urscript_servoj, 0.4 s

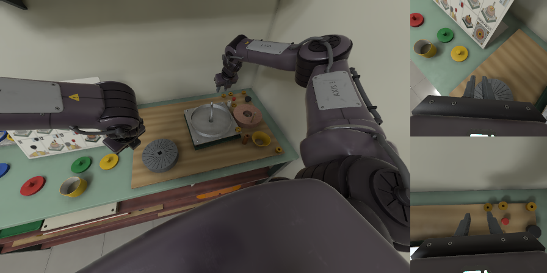R joints 102 43 -121 59 -53 8 -60, 695 -410 952, 40 -6 -92, -14 -99 0, 37. L joints 128 13 -124 116 -72 -1 35, 487 106 1016, 44 25 -86, 50 -87 0, 15. Torso joints 739. Base. Head -25 54. Camera 122 -33 1439, 52 -25 -82, -43 -90 0
servoj([1.7814, 0.7492, -2.1150, 1.0310, -0.9218, 0.1375, -1.0510]) # right
rq_move(168) # right
servoj([2.2278, 0.2262, -2.1556, 2.0167, -1.2528, -0.0193, 0.6195]) # left
rq_move(221) # left
set_torso([0.739])
set_base([0.000, 0.000, 0.0000])
set_head([-0.4413, 0.9509])

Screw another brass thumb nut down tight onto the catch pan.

servoj([1.7108, 0.7818, -2.0986, 1.0131, -0.8029, 0.0259, -0.9805]) # right
servoj([2.2279, 0.2275, -2.1561, 2.0178, -1.2526, -0.0200, 0.6195]) # left
